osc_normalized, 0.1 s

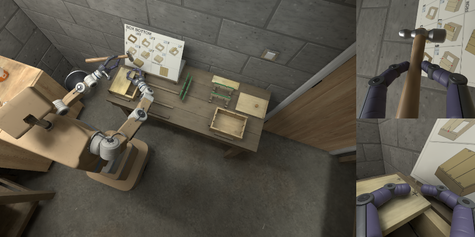R 624 -42 81, 59 81 -3, 81 -59 0, 15, tips 0 -16 130, 0 16 130. L 592 1 250, 82 -51 25, 19 -17 -97, 15, tips 0 16 145, 0 -16 146. Base. Camera -14 -662 1385, 29 12 -95, 35 -94 -1

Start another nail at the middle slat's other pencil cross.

[-0.002, 0.000, 0.005, 0.000, 0.000, 0.000, 0.77, 0.000, 0.000, 0.000, 0.000, 0.000, 0.000, 0.000, 0.000, 0.000, 0.000, 0.000, 0.000, 0.99, 0.000, 0.000, 0.000, 0.000, 0.000, 0.000, 0.000, 0.000, 0.000]
